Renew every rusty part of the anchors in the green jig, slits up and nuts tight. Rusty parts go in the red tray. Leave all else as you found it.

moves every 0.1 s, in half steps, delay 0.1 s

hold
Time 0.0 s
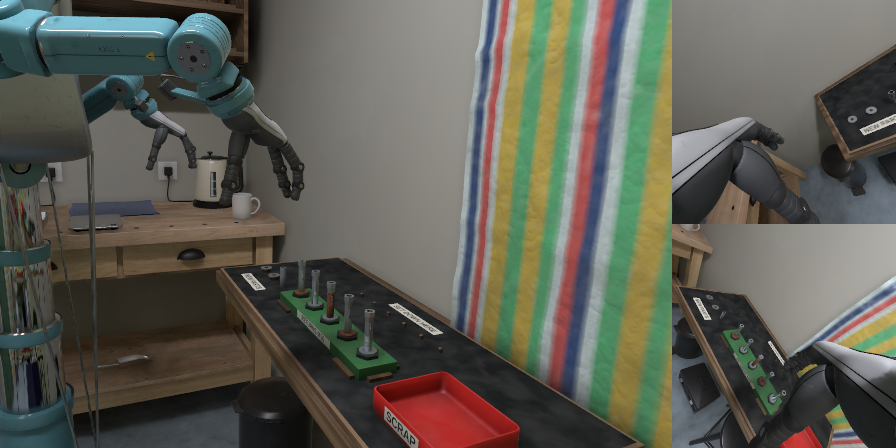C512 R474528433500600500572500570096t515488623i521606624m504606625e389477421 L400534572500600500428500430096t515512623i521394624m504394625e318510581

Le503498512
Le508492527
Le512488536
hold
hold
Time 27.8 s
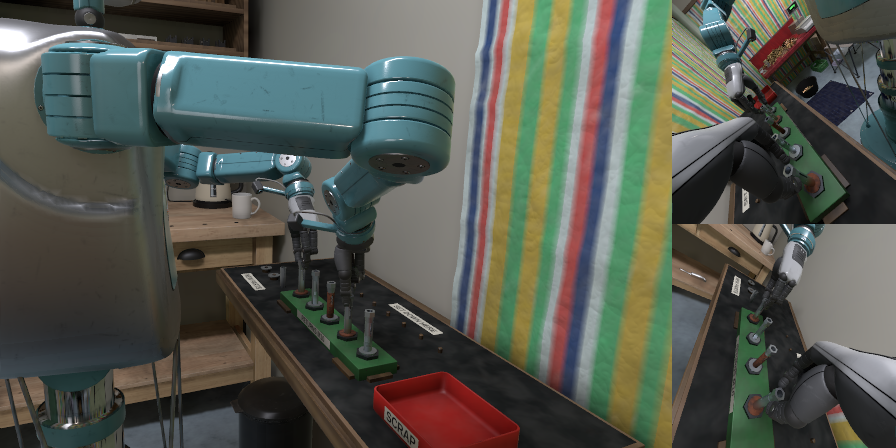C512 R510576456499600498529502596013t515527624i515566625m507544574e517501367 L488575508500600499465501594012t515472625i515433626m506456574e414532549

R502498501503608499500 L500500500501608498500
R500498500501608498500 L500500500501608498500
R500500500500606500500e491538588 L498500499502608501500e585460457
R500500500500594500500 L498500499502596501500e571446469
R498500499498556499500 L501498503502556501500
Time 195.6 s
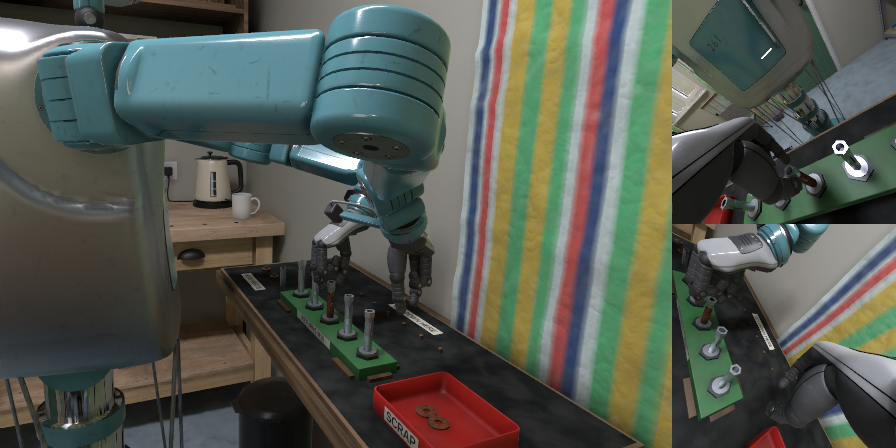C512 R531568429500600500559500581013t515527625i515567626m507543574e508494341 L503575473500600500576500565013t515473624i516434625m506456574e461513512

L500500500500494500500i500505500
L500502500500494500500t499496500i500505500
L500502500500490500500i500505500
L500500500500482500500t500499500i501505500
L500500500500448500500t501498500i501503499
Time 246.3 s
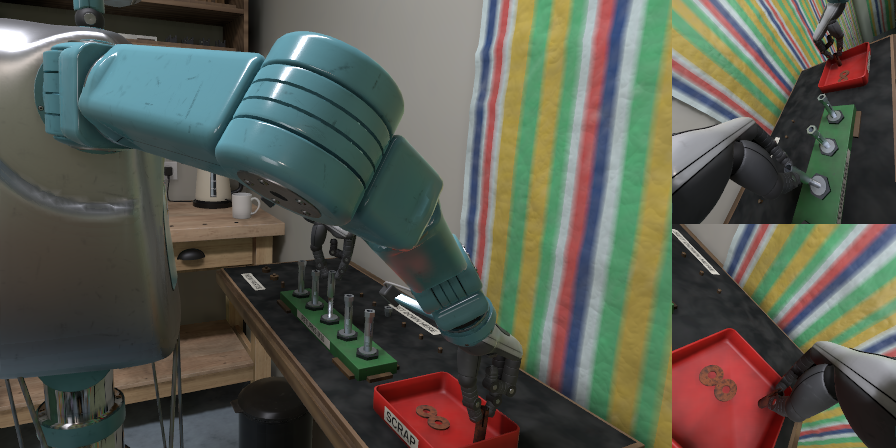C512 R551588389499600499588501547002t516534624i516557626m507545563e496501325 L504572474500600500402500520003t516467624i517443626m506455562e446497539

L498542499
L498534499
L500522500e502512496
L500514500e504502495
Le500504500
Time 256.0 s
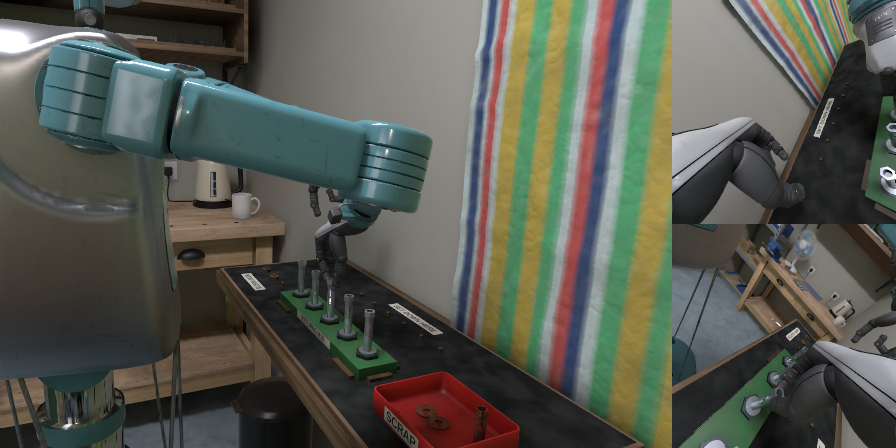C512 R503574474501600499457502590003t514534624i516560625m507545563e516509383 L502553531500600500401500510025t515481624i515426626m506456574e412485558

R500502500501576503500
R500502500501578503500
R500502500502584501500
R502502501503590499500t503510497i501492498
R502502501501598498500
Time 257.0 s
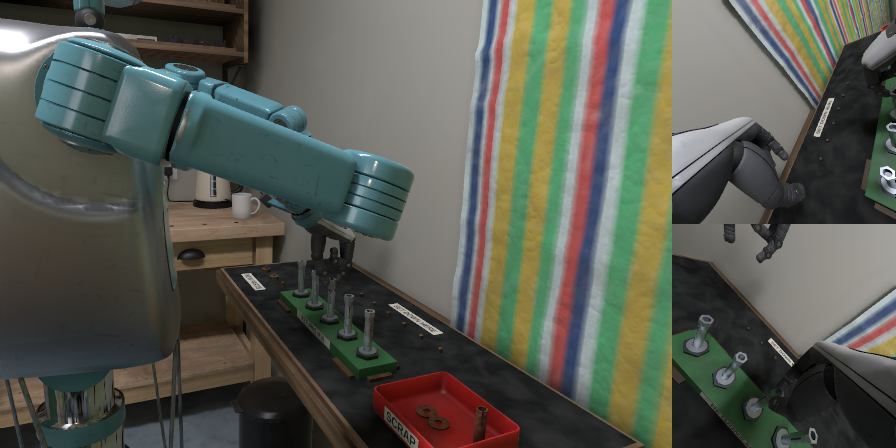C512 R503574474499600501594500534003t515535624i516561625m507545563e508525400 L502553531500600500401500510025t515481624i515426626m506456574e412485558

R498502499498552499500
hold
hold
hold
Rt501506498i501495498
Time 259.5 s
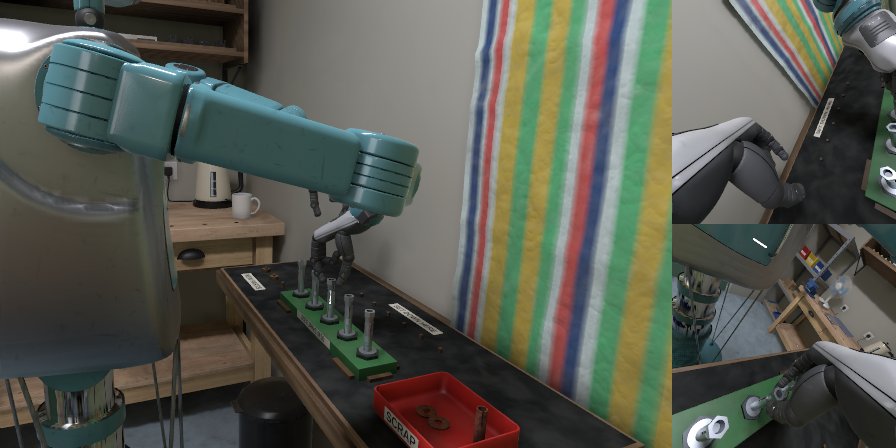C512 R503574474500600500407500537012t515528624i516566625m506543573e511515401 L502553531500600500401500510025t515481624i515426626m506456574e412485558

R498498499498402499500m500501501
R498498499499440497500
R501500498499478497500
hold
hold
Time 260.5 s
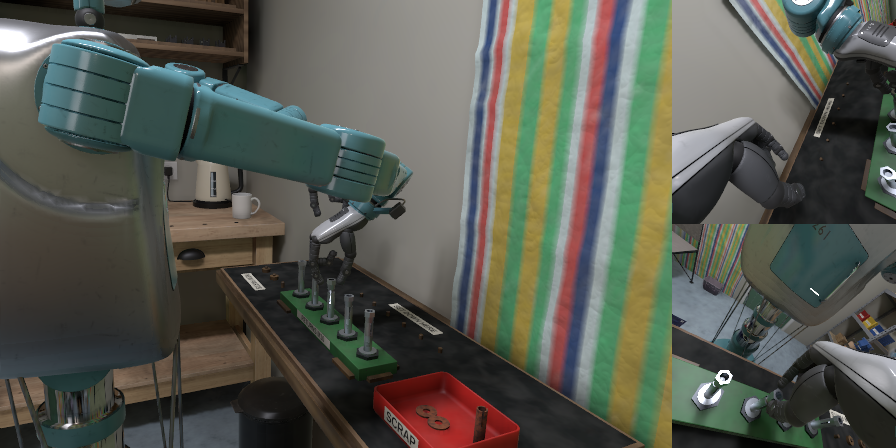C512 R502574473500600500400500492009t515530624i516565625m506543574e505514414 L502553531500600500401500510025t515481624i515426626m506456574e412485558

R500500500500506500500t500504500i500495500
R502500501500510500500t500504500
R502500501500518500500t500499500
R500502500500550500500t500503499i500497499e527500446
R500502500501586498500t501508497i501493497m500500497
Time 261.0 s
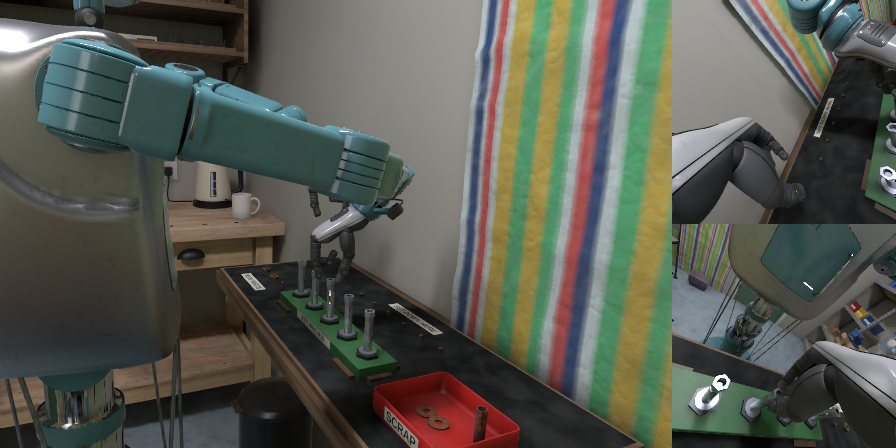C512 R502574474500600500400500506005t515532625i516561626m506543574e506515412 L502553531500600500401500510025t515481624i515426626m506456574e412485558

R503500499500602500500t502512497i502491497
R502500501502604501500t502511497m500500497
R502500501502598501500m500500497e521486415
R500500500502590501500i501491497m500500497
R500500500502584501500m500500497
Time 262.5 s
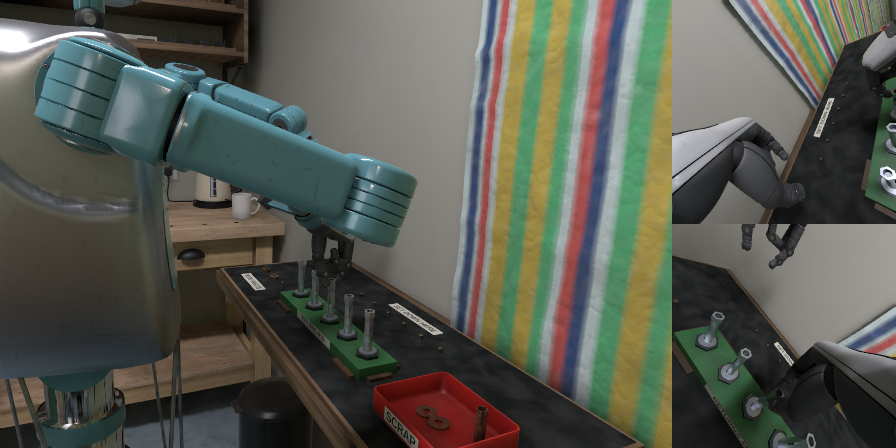C512 R503574474499600500589500545003t515534624i516560625m507545563e510524394 L502553531500600500401500510025t515481624i515426626m506456574e412485558

R500500500498594499500
R498500499498556499500
hold
hold
hold
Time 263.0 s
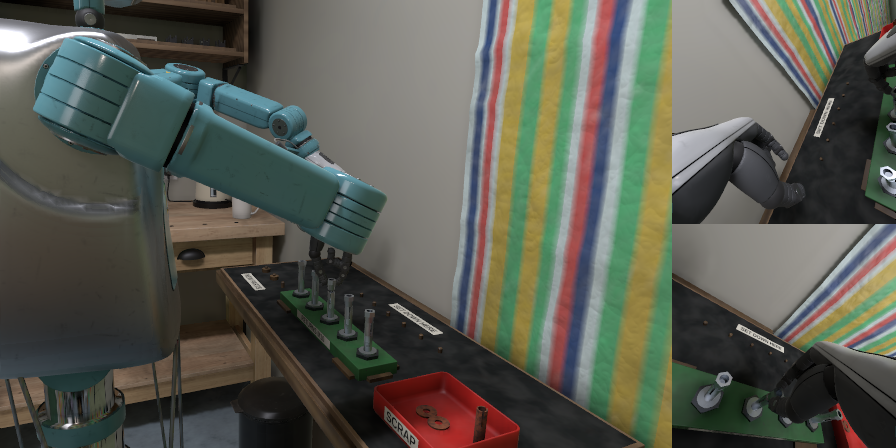C512 R503574473500600501600500502004t515534624i516560625m507545563e505528405 L502553531500600500401500510025t515481624i515426626m506456574e412485558

Rt502508498i500492498
R500500500500498500500t501503499i500497499
R500500500500494500500t500499500i501500500
R501500498500482500500i501501500
R502500501498448499500t500498500i500502500e527474460
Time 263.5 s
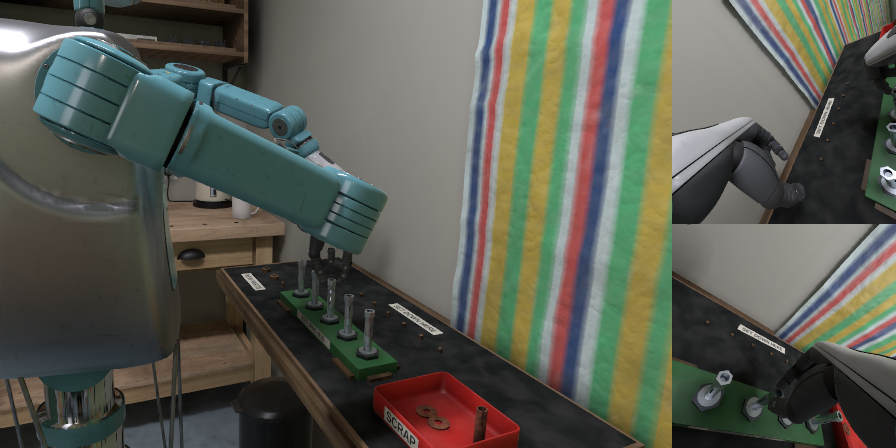C512 R503574473500600500600500508006t515532624i516561625m507545563e505528403 L502553531500600500401500510025t515481624i515426626m506456574e412485558

R501500503500410500500t500498500i500502500
R500500500499392502500t500496500i500503500
R499500497499388502500t500497500
R498500499500388500500e525456426
R497500501500390500500m500499503
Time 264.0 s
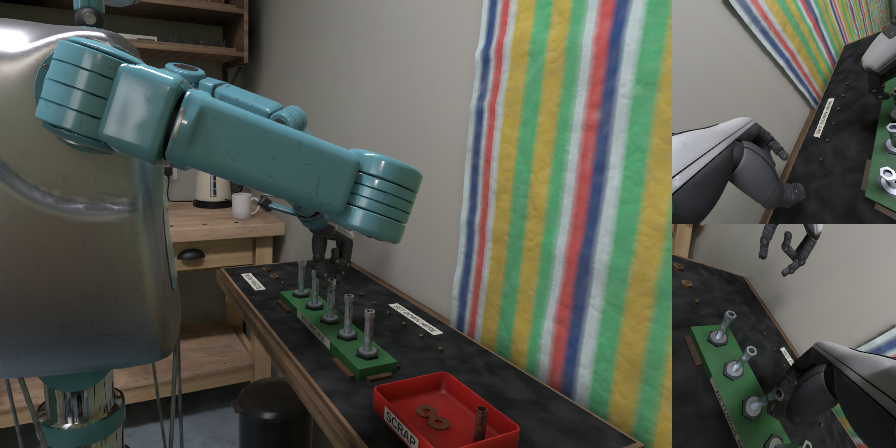C512 R503575473500600499562501579011t515529624i516565625m507545563e513521388 L502553531500600500401500510025t515481624i515426626m506456574e412485558

R499498502499402502500t500499500i499501500m500499506e517442473
R502498501501416503500
R502498501501424503500m500501505
R502500501502428501500m500501504
R501500503500428500500
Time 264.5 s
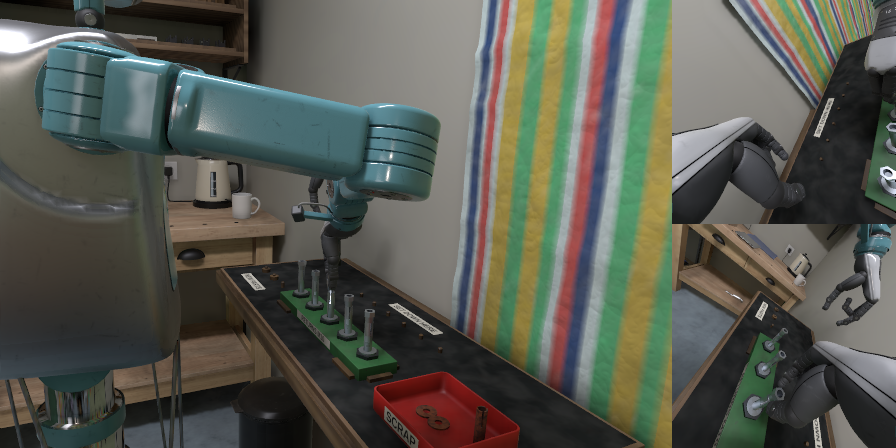C512 R503574474500600499484501599012t515528624i515566625m507544569e516508381 L502553531500600500401500510025t515481624i515426626m506456574e412485558

R499500502500426500500e490538526
R497500501500412500500m499500502
R497500497500396500500
R498498499500388500500
R497500501500386500500m500499501
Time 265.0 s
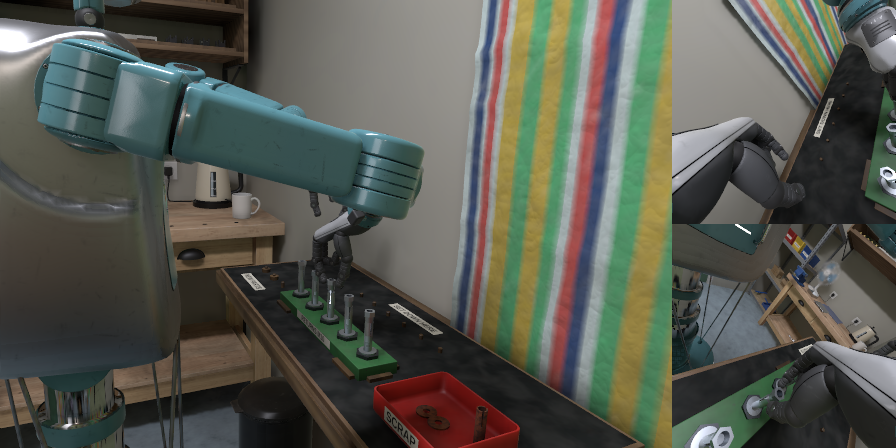C512 R503574473501600500413501549012t515528624i515566625m506544573e512515397 L502553531500600500401500510025t515481624i515426626m506456574e412485558

R497500501500386500500
R498500499498392499500m500499501
R498498499499430497500m500500501
R500498500499472497500
hold
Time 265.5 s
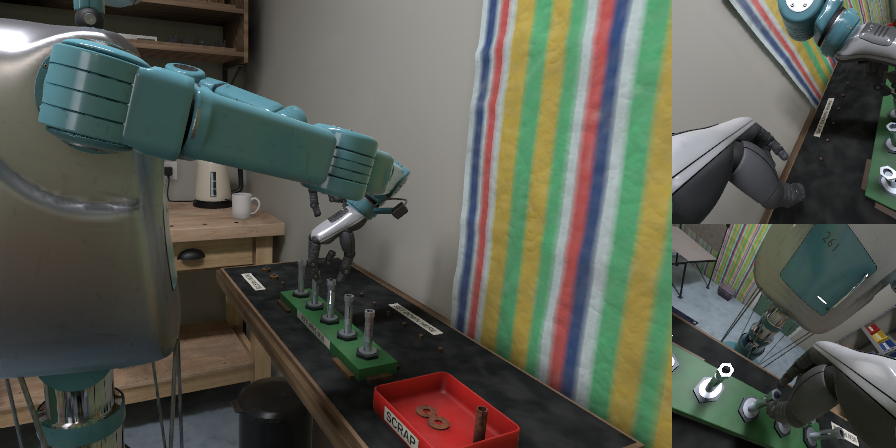C512 R502574474499600501402500478012t515528624i515566625m506543574e503514418 L502553531500600500401500510025t515481624i515426626m506456574e412485558

hold
hold
hold
R500500500498504499500t500505500i500495500
R501500498498506499500
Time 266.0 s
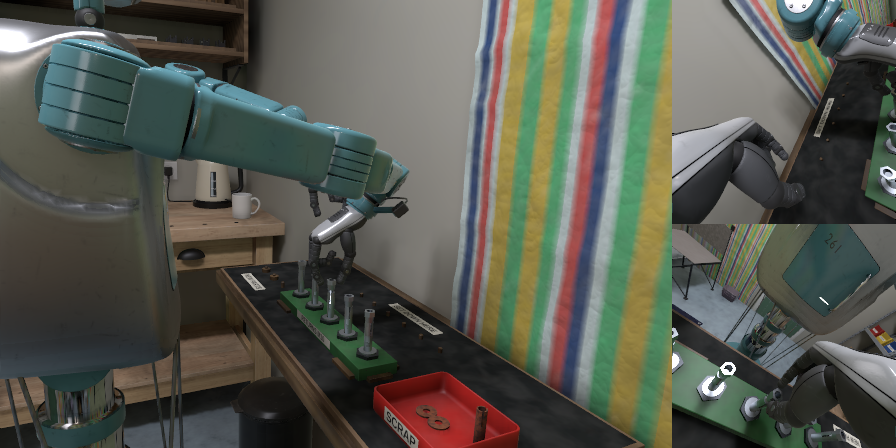C512 R502574474500600500402500478012t515528624i515566625m506543574e503514418 L502553531500600500401500510025t515481624i515426626m506456574e412485558

R500502500500506500500i500495500
R500502500500506500500t500504500i500494500
R500500500500508500500t500502500i500494500
R500500500500518500500i500497499
R502502501500554500500t501506498i501495498m500500498e530502443
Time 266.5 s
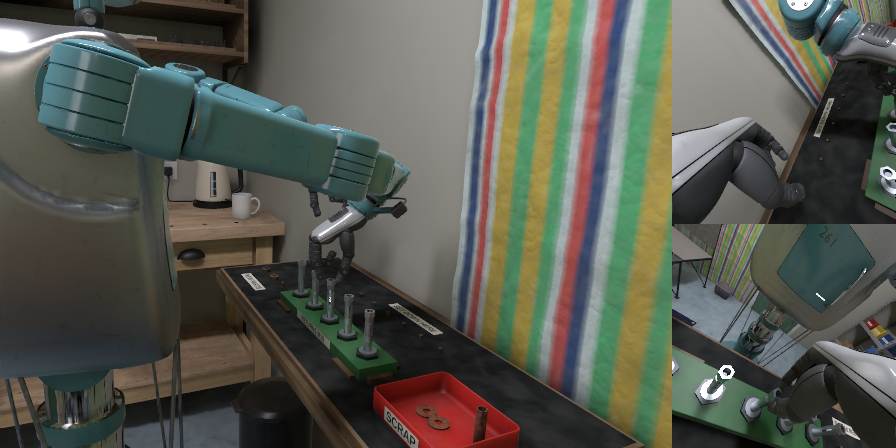C512 R502574474500600500401500488005t514531625i516559626m506544574e504515416 L502553531500600500401500510025t515481624i515426626m506456574e412485558

R502502501500588500500t502511496i502492496m500500497
R503500499502606501500i501491497
R503500499502610501500t502512497i501490497m500500497e536504387
R500500500502606501500t502511497m500500497
R500500500502600501500m500500497
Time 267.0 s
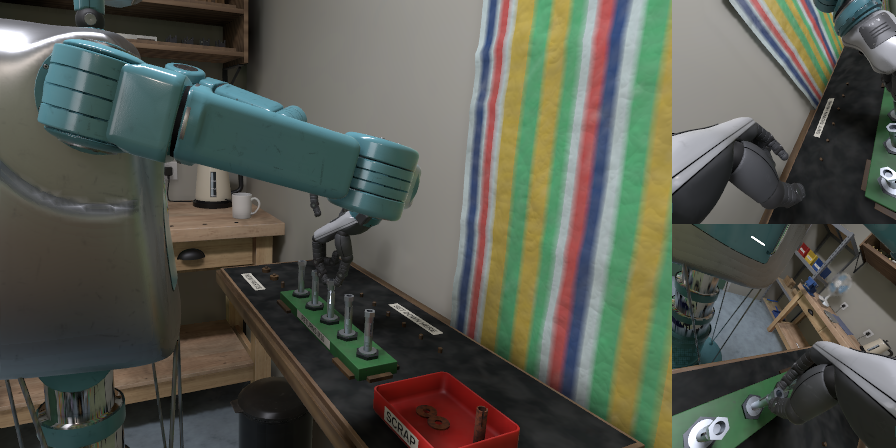C512 R503575474501600499429501570003t515533624i516559625m506544570e514515390 L502553531500600500401500510025t515481624i515426626m506456574e412485558

R502500501502592501500m500500497
R501500498502584501500
R498500499500580500500m500500497e503492473
R498500499500580500500
R500500500502582501500m500500497
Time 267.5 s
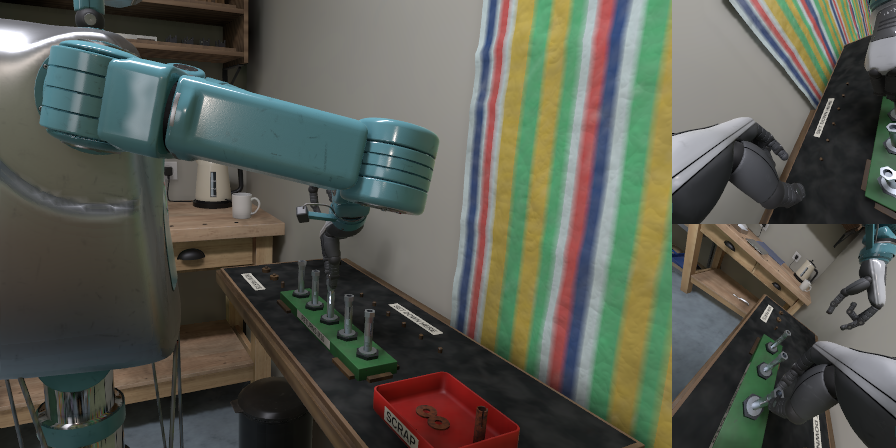C512 R502575473500600498499502600003t515533624i516559626m506544566e516513380 L502553531500600500401500510025t515481624i515426626m506456574e412485558

R502500501502586501500
R502500501500596500500m500501497
R502500501501606498500
R502500501501612498500e476540573
R502500501501612498500
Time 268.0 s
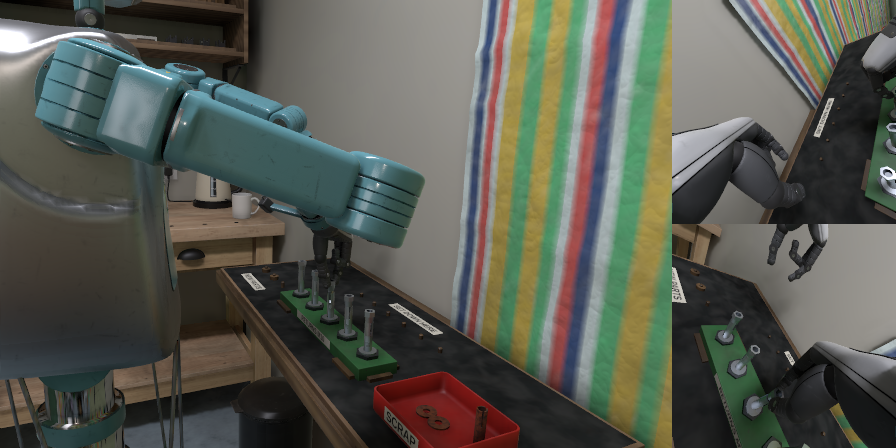C512 R503575473499600500570501571004t515533624i516559626m506545563e513521385 L502553531500600500401500510025t515481624i515426626m506456574e412485558

R500500500500612500500
R498500499500598500500e462520584
R498500499498558499500
hold
hold
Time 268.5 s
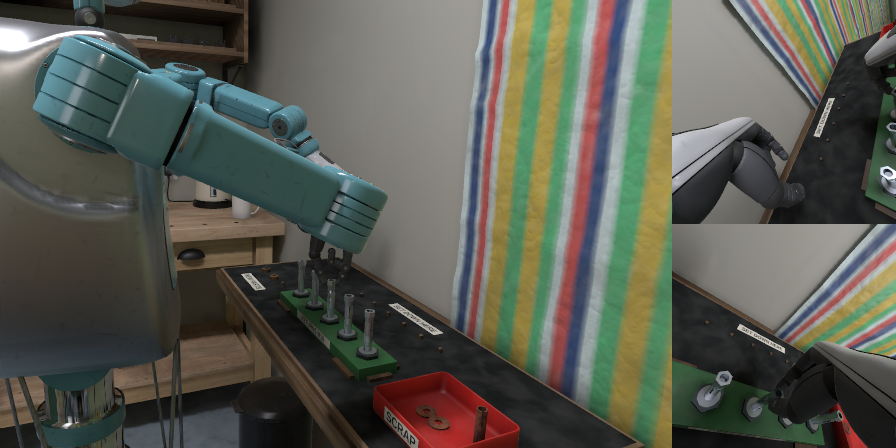C512 R503575474500600501600500503004t515533624i516559626m506545563e505528404 L502553531500600500401500510025t515481624i515426626m506456574e412485558

Rt502509498i502491497
R500500500500498500500t501504499i501496499
R500500500500494500500t500499500i500501500
R500500500500484500500
R502500501500448500500t500499500i499502500
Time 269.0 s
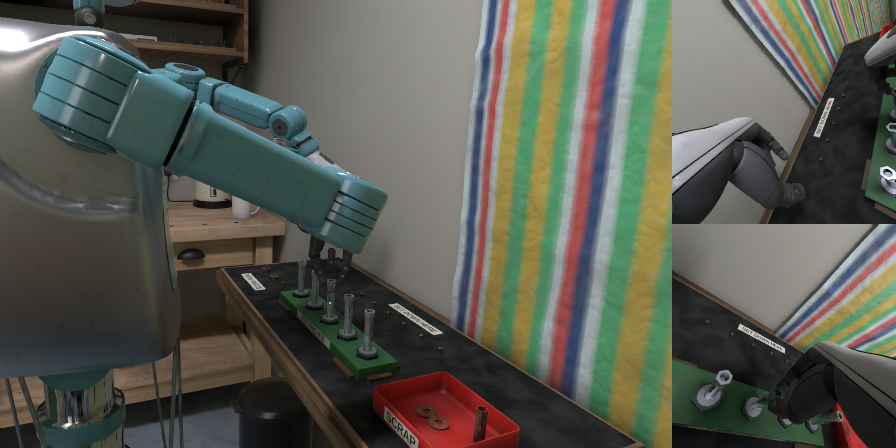C512 R503575473500600500600500506006t515532624i516560626m506545563e505528404 L502553531500600500401500510025t515481624i515426626m506456574e412485558

R501500503498412499500t500498500i499502500e540464432
R500500500498394499500t500496500i499504500
R498500499499390502500t500495500i500505500m500499505
R498500499499390502500m500499504e524460423
R500500500499392502500t500499500i500502500m500499508
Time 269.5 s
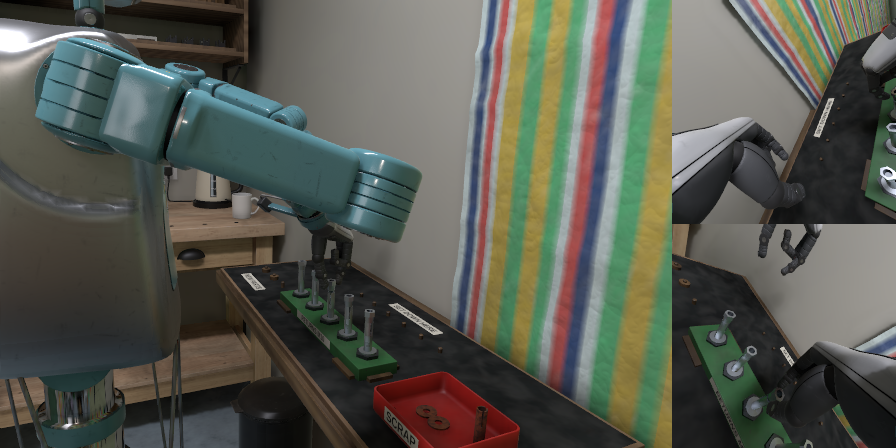C512 R503575474500600499563501578012t515527624i515565626m506544565e513521388 L502553531500600500401500510025t515481624i515426626m506456574e412485558

R500500500501402503500m500500505e516446470
R500498500501414503500
R502498501502422501500m500500502
R502498501502426501500m500500502
R501500503500426500500m500500502
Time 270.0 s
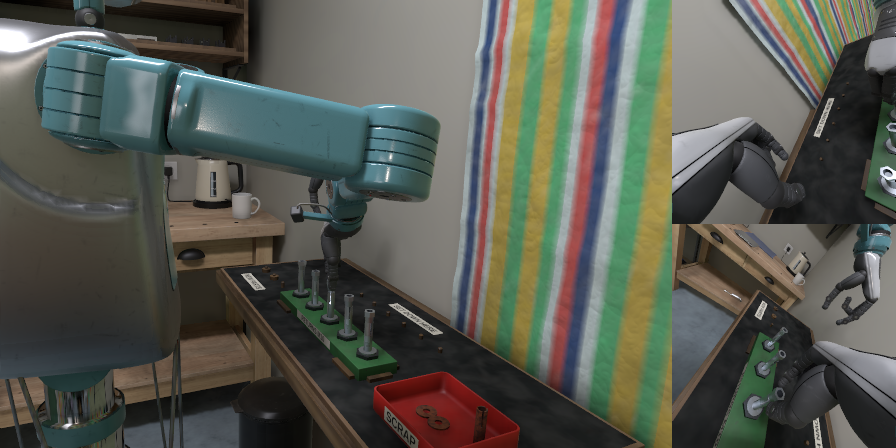C512 R503575473500600499485501599013t515527624i515567626m506544571e516508381 L502553531500600500401500510025t515481624i515426626m506456574e412485558

R501498503500422500500m500500502e491536529
R497500501500410500500m500500502e484552545
R496502498499400502500
R496500498500394500500
R497500501500390500500
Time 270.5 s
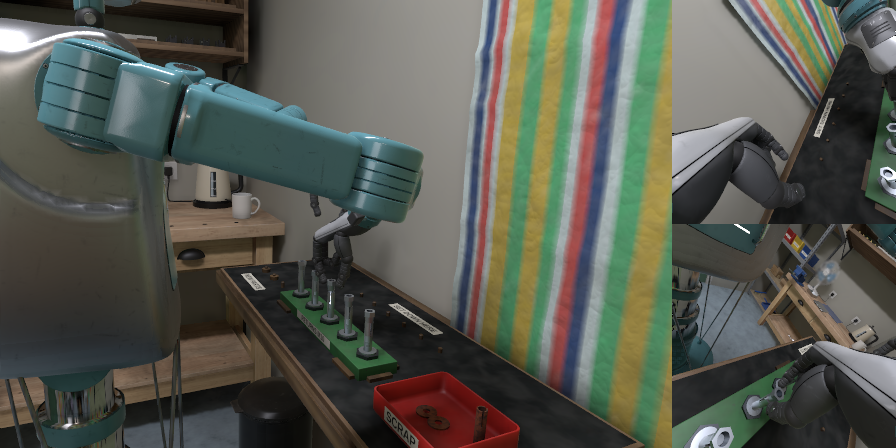C512 R503575473500600500413500550013t515527624i515567626m506543574e512516396 L502553531500600500401500510025t515481624i515426626m506456574e412485558

R498500499500390500500
R498498499498400499500
R500498500499438497500
hold
hold
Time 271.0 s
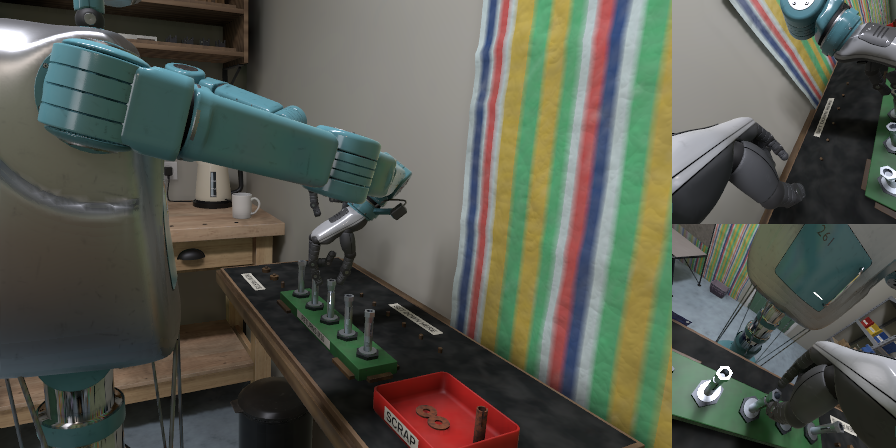C512 R502574474499600500401500485013t515527624i515567626m506544574e504515416 L502553531500600500401500510025t515481624i515426626m506456574e412485558

hold
hold
R500500500i500498500
Rt500505500i500493500
hold
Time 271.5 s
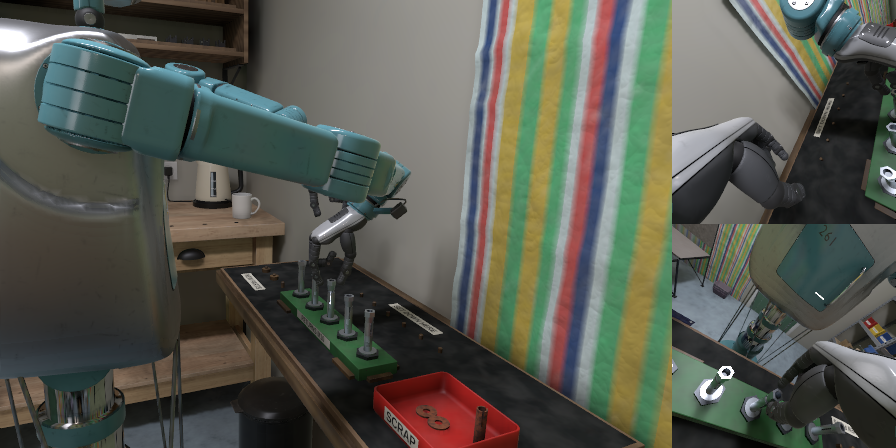C512 R502574474500600500401500485013t515527624i515566626m506544574e504515416 L502553531500600500401500510025t515481624i515426626m506456574e412485558

Rt501505500i501493499
R500500500500502500500t500504500i501493500
R500500500500508500500t501500500i500498500e507494494
R500500500500518500500t501504498i501495498m500500499
R502502501500552500500t501509497i501492496m500500497
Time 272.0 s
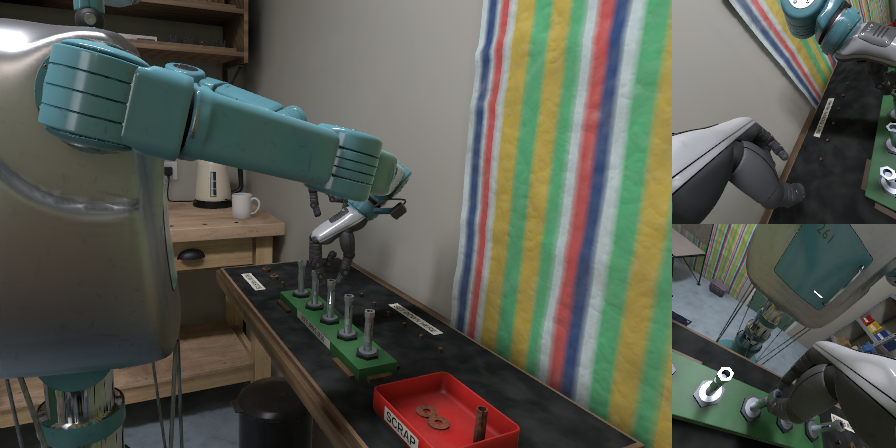C512 R502574474501600500401501489006t515530625i516559626m506544574e504514416 L502553531500600500401500510025t515481624i515426626m506456574e412485558

R502502501500588500500t501512497i502490496
R503500499500606500500t501511497m500500497e541510389
R501500498502608501500m500500497
R500500500502602501500m500500497
R500500500502596501500t502510497m500500497e517482424
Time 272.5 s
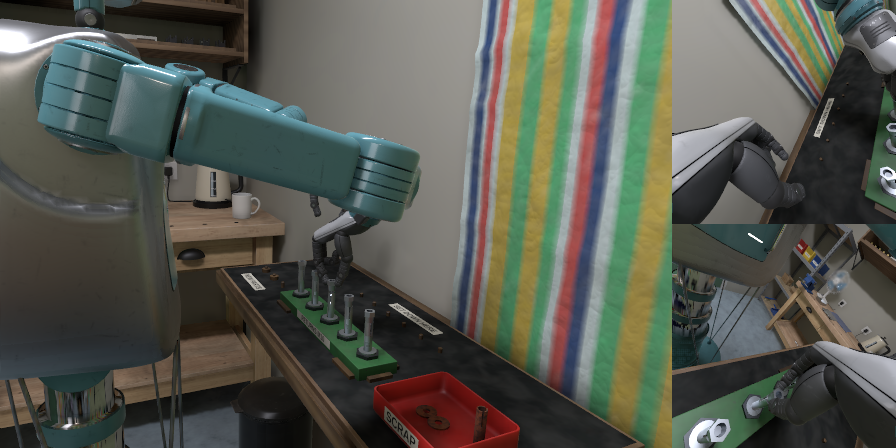C512 R503575474501600499430502572004t514532624i516558625m507544569e514516390 L502553531500600500401500510025t515481624i515426626m506456574e412485558

R502500501502590501500
R500500500502584501500m500500497
R498502499502580501500e503496475
R498502499502580501500
R500500500502582501500t503510497m500500497
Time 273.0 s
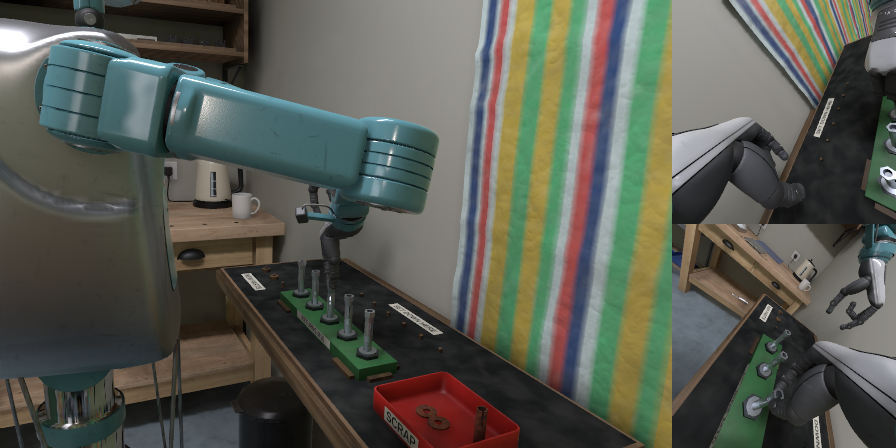C512 R503575474500600499492501600004t514532624i516558625m507544566e516512381 L502553531500600500401500510025t515481624i515426626m506456574e412485558

R502500501500586500500
R504500502500598500500
R502500501502608501500
R502500501503610499500e474544572
R500500500501610498500
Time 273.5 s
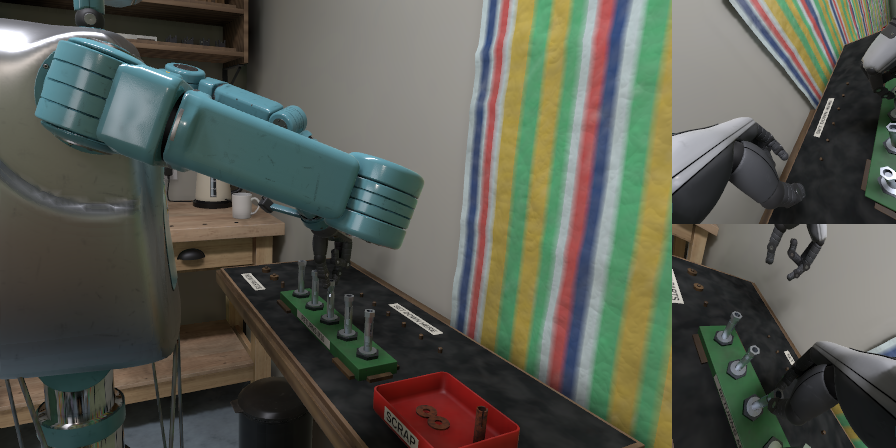C512 R503575474499600500578501563004t515532624i516558625m507544563e511524389 L502553531500600500401500510025t515481624i515426626m506456574e412485558

R500500500498610499500i501491497m500501499e460532592
R498500499498598499500
R499500497498558499500
hold
R501500498
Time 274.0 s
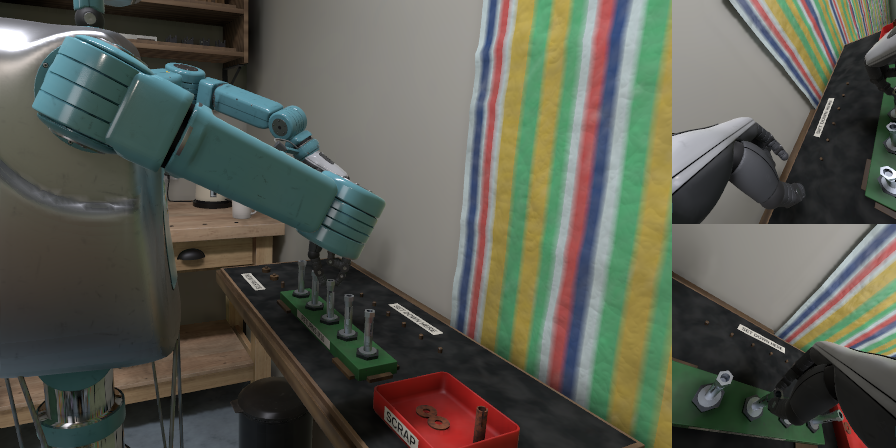C512 R503575473500600501600500502004t515532624i516558625m507545562e504530404 L502553531500600500401500510025t515481624i515426626m506456574e412485558

hold
Rt502508498i501492498
Rt501503499i500497499
R500500500500498500500t500499500i500500499
R500500500500494500500t500499500i500501500
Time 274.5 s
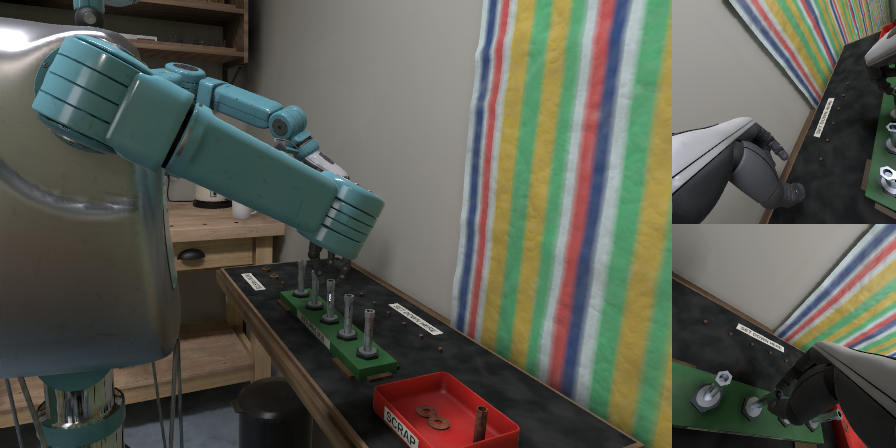C512 R503575473500600500600500503006t515531624i516559625m507545562e504530404 L502553531500600500401500510025t515481624i515426626m506456574e412485558

R500500500500488500500t500498500i500502500
R502500501500458500500t500498500i500502500
R502500501500418500500t500496500i500503500e538470436
R500500500498396499500t500498500i500504500m500500501
R498500499499392502500m500500502
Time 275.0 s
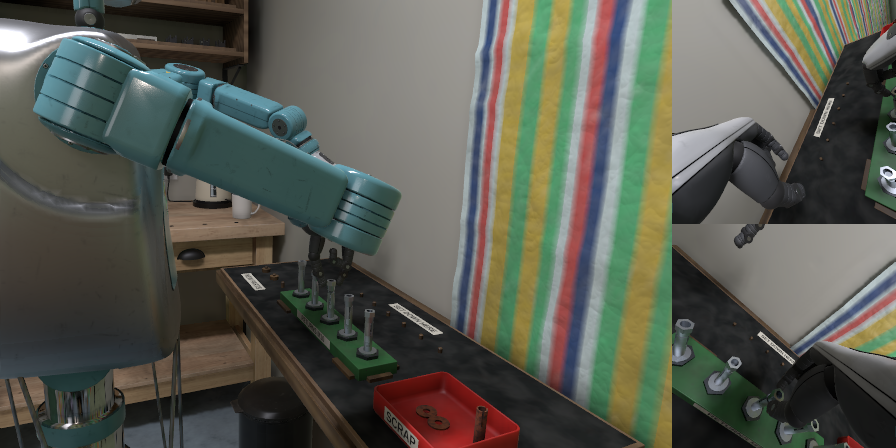C512 R503575474500600500585500552011t515527624i516563625m507545562e510525393 L502553531500600500401500510025t515481624i515426626m506456574e412485558

R498500499499392502500i499503500m500499507e526458424
R500500500499392502500m500498508
R500500500500400500500m500499507e517450462
R502500501502410501500m499501504e516444485
R502498501501418503500m499500502
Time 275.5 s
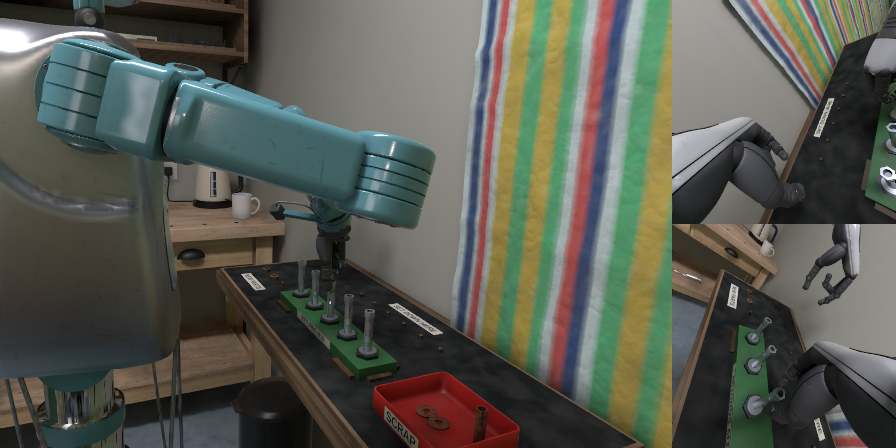C512 R503575473501600499509501600012t515527624i515566625m507543571e516512380 L502553531500600500401500510025t515481624i515426626m506456574e412485558

R501496503501424503500m500500502
R501498503500426500500m500500502
R502500501500422500500
R497500501499410502500
R496500500499398502500
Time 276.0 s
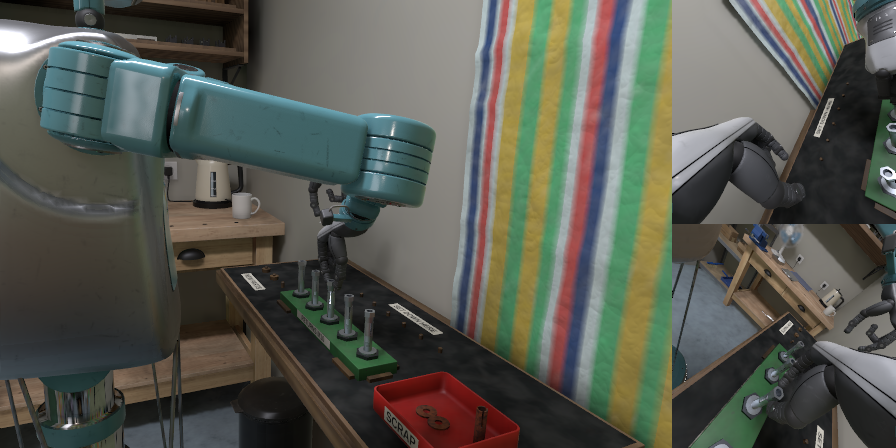C512 R503575474501600499440501580012t515527624i515566625m506544574e515512387 L502553531500600500401500510025t515481624i515426626m506456574e412485558

R496500500500392500500
R497500501500392500500
R498500499500392500500
R498498499500400500500
R500498500499438497500
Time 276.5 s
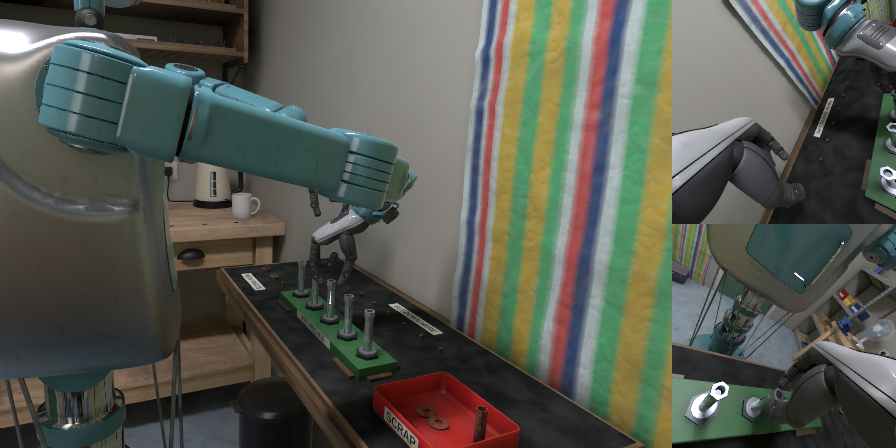C512 R502575474499600501400499497012t515527624i515566625m506544574e506515413 L502553531500600500401500510025t515481624i515426626m506456574e412485558

R501500498499478497500
hold
hold
hold
Rt500499500
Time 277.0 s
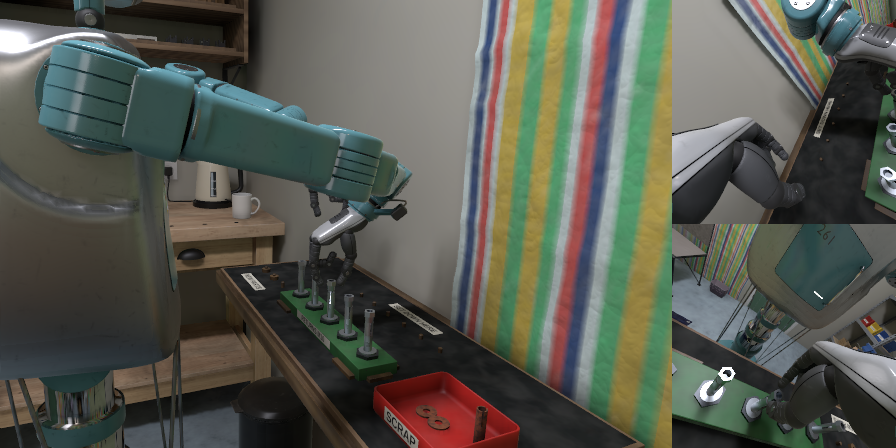C512 R502575473500600500401500487012t515527624i515566625m506544574e504514416 L502553531500600500401500510025t515481624i515426626m506456574e412485558

R500500500500502500500t500504500i500495500
R500500500500506500500
R502500501500506500500i500495500
R502500501500506500500t500503500i501494500
R500500500500508500500t500503500i501495500
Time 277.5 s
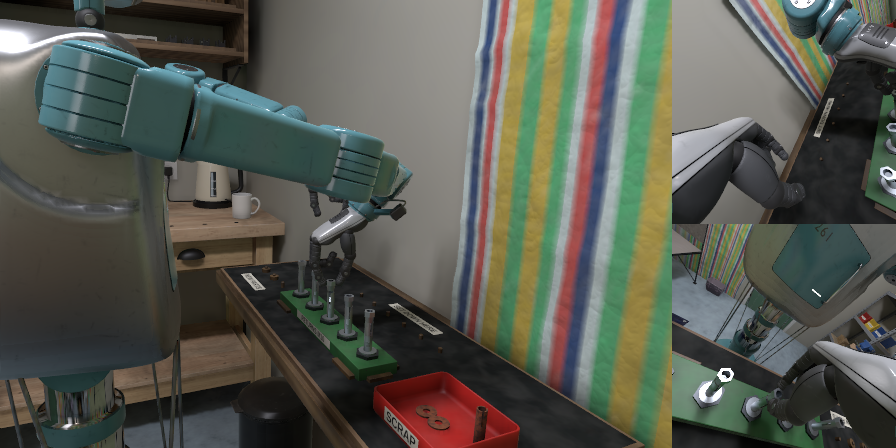C512 R503575474500600500400500490006t515531624i515561626m506544574e505514415 L502553531500600500401500510025t515481624i515426626m506456574e412485558

R500500500500518500500t500498500e510496483
R500502500500552500500t500503499i500496498
R502502501501586498500t501507498i501493497m500500497
R503502499500604500500t502512497i501492497e540504393
R503500499502606501500m500500497
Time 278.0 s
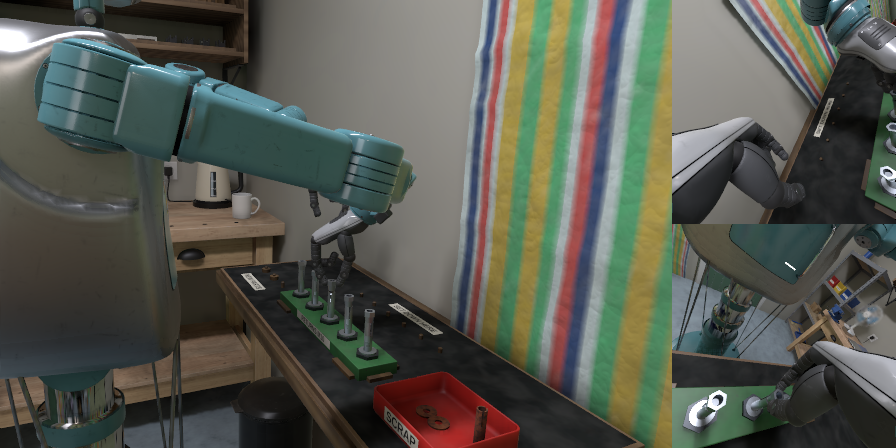C512 R503575474501600499411501545005t515531624i516558625m506544572e512515398 L502553531500600500401500510025t515481624i515426626m506456574e412485558

R500500500502600501500m500500497
R500500500502594501500i501491497m500500497
R500500500502588501500m500500497
R500500500502582501500
R500500500502578501500m500500497
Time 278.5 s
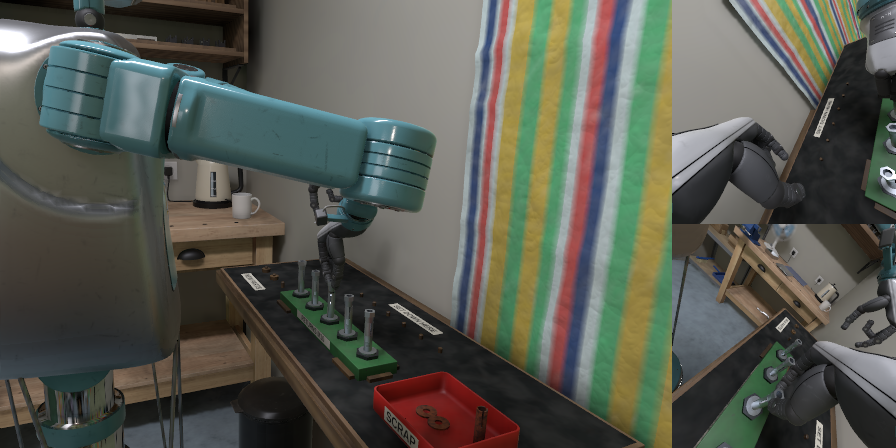C512 R503575474501600499474501597004t515532624i516558625m506544568e516510382 L502553531500600500401500510025t515481624i515426626m506456574e412485558

R500500500501578503500
R500500500499582502500
R502500501500586500500m500500497
R502500501503596499500
R502500501503606499500
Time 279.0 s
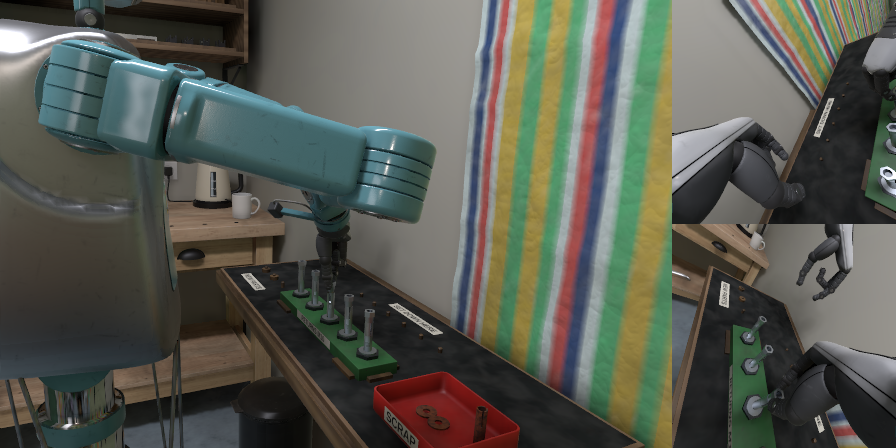C512 R503575473499600499540501592004t515532624i516558625m506544565e515514381 L502553531500600500401500510025t515481624i515426626m506456574e412485558

R502500501501608498500
R500500500500608500500e468538584
R500500500500608500500
R498500499498596499500
R498500499498556499500
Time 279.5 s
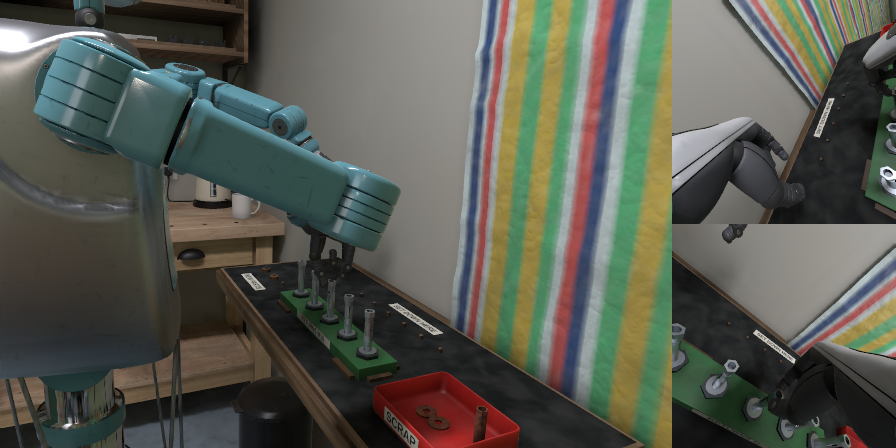C512 R503575474499600501599501511004t515532624i516558625m506544563e506528402 L502553531500600500401500510025t515481624i515426626m506456574e412485558

R498500499498520499500
hold
hold
Rt502506498i501494498
R500500500500496500500t500501500i500499500
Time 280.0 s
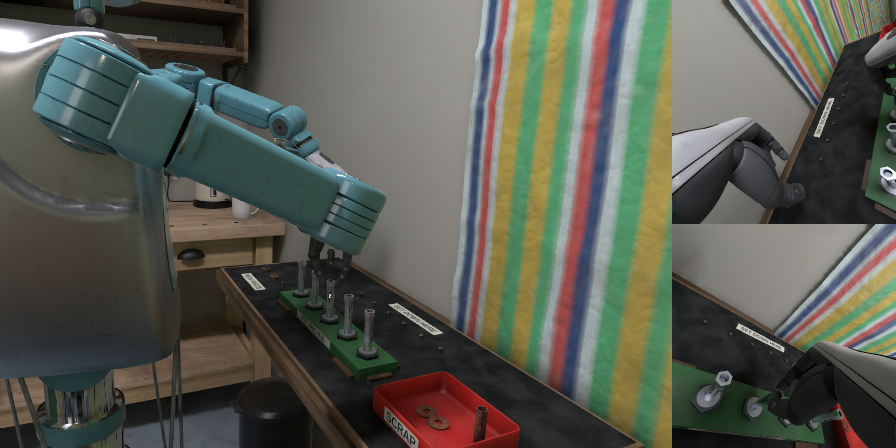C512 R503575473500600500600500502004t515532624i516558625m506544563e504528405 L502553531500600500401500510025t515481624i515426626m506456574e412485558

R500500500500492500500t500499500i500501500
R501500498500484500500t500499500i500502500
R502500501499450502500t500498500i500502500e526476461
R501500503497412501500t500497500i500502500
R500500500498392499500t500497500i500503500
